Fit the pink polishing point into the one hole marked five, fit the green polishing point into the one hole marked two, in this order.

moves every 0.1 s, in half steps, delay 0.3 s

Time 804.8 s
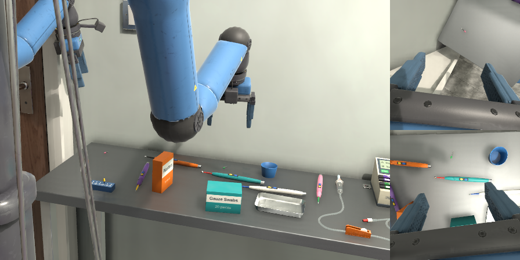C519 R527593537503597525600499492094e494565454 L421575573517596521511519402094e390550490

hold
B500500494
B500500479
B500500462
B500500451
B500500447
R502500499 B500500452
B500500465
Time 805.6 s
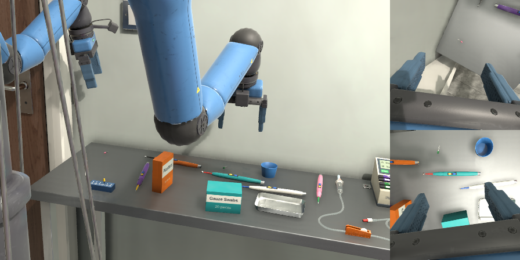C519 R537593529505597525599499484094e497565450 L434576573519596519503519402094e395550492

B500500484
hold
hold
hold
hold
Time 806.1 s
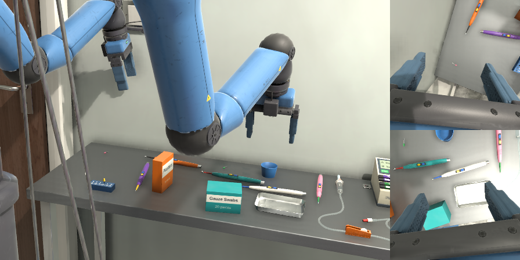C519 R552594513508597525596500471094e501565439 L455575571521596517490519402094e407550496

hold
hold
hold
hold
hold
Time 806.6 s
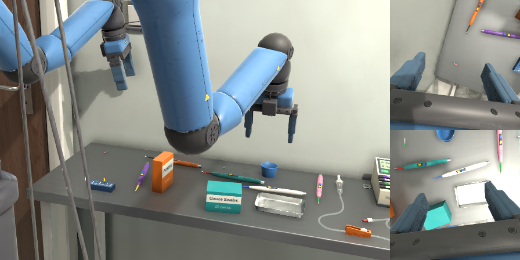C519 R551594514508597524596499471094e501565440 L454576571521596516491519402094e407550496

R500508500e500510500 L500508500e500510500
R500524500e500524500 L500524500e500524500
R500538500e499536498 L502538499e499536498
R500544500e499540498 L500544500e499540498
R500542500e500540500 L500540500e500540500
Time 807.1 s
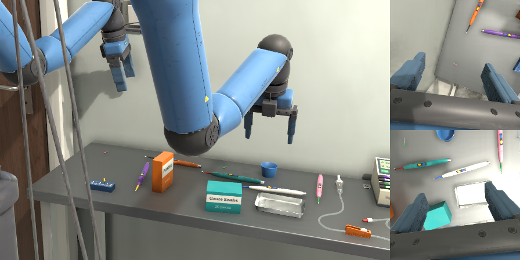C519 R551595514508597524596499471094e501565440 L454577571521596517491519402094e407551496

R499530498e501538502 L500530500e501536502
R499512498e501522502 Le501520502
hold
L499498498
L499502498
